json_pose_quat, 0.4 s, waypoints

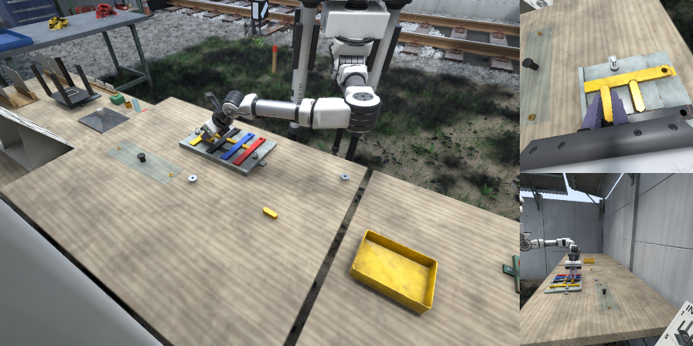R 459 -511 59, -31 -57 -76, -88 47 1, 17. Base. Camera 1218 -252 615, -72 -6 -70, -8 100 0
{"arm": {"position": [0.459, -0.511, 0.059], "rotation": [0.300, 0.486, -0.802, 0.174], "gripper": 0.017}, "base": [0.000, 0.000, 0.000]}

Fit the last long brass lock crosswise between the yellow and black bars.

{"arm": {"position": [0.459, -0.510, 0.057], "rotation": [0.299, 0.485, -0.802, 0.179], "gripper": 0.000}}
